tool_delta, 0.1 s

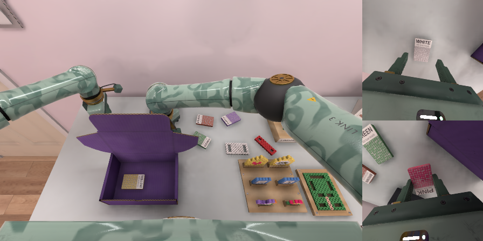R -58 552 320, 1 100 1, -69 1 -72, 49. L -297 543 388, 1 100 1, 23 0 -97, 72. Base. Head 0 55. Camera 612, 0 82 57, 100 0 0

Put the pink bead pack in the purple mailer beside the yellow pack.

R516483453499501496495 L500500500 B500500500
